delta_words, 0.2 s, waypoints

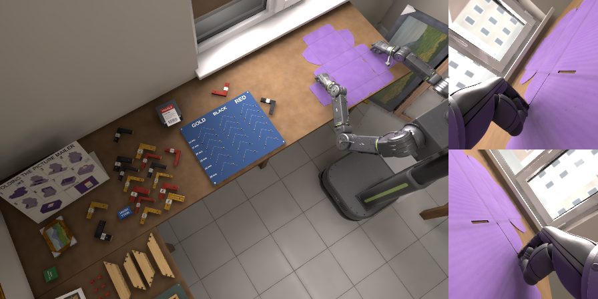R 912 1676 1222, -15 90 40, -70 -38 61, 0, tips 18 38 67, 14 45 106, 5 37 63, -8 33 56, -19 32 50. L 559 1675 1006, -29 90 32, 21 38 -90, 0, tips 18 -37 67, 14 -43 106, 5 -36 62, -8 -33 56, -19 -33 50. Base. Camera 2444, -1 95 32, 100 1 0

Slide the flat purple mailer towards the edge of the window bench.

R left 7 down 10 near 43 tipaway 0i501494498m500500500r500500500l501500500 L left 7 down 2 near 43 tipaway 0t501499500i501506498m500500500r500500500l500500500 B500500500
